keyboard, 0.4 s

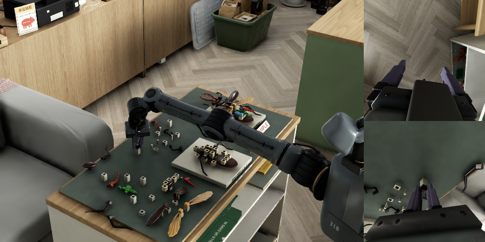R -157 1215 1728, -4 97 24, -98 1 -20, 18. L 196 1403 930, 0 100 0, -55 0 84, 94. Base. Camera 2110, 1 54 84, 100 -2 0

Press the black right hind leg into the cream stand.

R> r18 x18
